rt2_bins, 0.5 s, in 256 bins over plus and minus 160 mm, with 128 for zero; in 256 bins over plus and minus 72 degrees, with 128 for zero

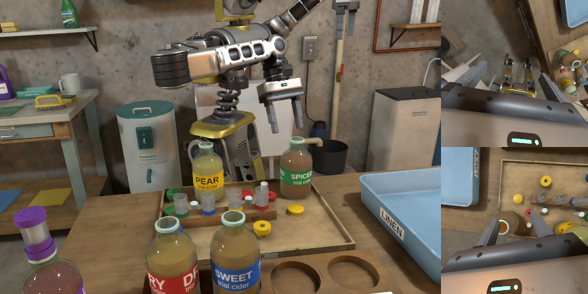R 364 -267 229, 33 -21 -92, -53 -85 0, 64. L 382 128 427, 0 0 -100, 0 -100 0, 110. Base. Camera 717 -1050 529, -55 74 -38, 82 57 -5

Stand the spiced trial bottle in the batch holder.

0 135 163 115 128 127 129 106 128 128 128 128 128 128 0 128 128 128
